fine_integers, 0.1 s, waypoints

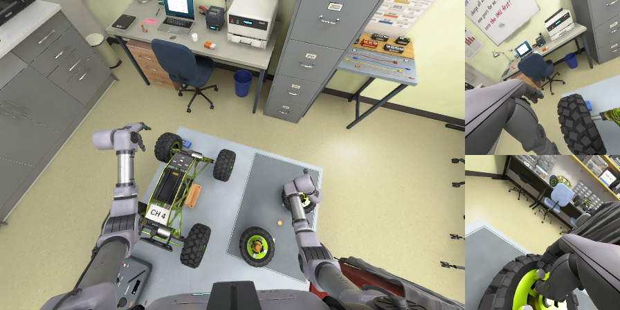R 316 -444 857, 0 1 -100, -39 -92 -1, 20, tips 9 29 123, 22 64 125, 5 65 126, -12 41 57, -27 38 53. L 592 424 1073, 0 0 -100, -100 0 0, 96, tips 15 12 123, 26 -105 124, 5 -106 125, -16 -106 122, -40 -102 103. Base. Camera 216 -2 1773, 36 -1 -93, -4 -100 0
31568,-44411,85680,-30744,6203,6,2028,944,2917,12339,2199,6413,12519,500,6477,12553,-1159,4110,5707,-2726,3801,5270,59246,42407,107272,-22216,22212,-3,9600,1502,1198,12309,2592,-10543,12444,500,-10619,12530,-1612,-10634,12168,-3972,-10202,10318,0,0,0

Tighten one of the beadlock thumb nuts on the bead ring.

31704,-44361,85713,-30789,6345,-18,2169,1244,2917,12439,2168,6491,12522,500,6507,12552,-1159,4010,6207,-2726,3801,5670,59252,42402,107278,-22218,22211,-11,9600,1501,1197,12309,2592,-10543,12444,500,-10619,12530,-1612,-10634,12168,-3972,-10203,10318,15,-16,3
